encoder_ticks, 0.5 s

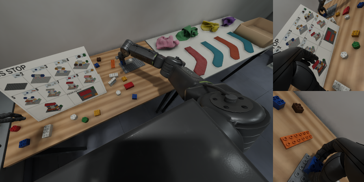R joints 59 27 -61 64 42 -57 30, 684 -186 39, -1 0 -100, 100 8 -1, 26, tips 12 20 104, 19 59 105, 6 59 105, -8 36 47, -18 35 43. L joints 127 110 -117 126 99 -68 -23, 359 373 191, 0 -1 -100, -76 64 0, 81, tips 13 10 103, 18 -89 104, 3 -90 105, -11 -90 102, -24 -88 86. Torso joints 666. Base. Camera 113 -29 560, 45 -23 -86, -45 -90 0
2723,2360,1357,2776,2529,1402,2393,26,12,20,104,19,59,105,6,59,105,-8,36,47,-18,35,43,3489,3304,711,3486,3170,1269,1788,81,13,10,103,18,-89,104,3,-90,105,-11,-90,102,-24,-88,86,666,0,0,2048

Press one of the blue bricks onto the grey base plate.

2713,2366,1358,2776,2527,1421,2387,12,15,44,96,18,45,101,5,46,101,-8,35,48,-18,35,43,3489,3303,711,3485,3170,1269,1788,81,13,10,103,18,-89,104,3,-90,105,-11,-90,102,-24,-88,86,666,0,0,2048
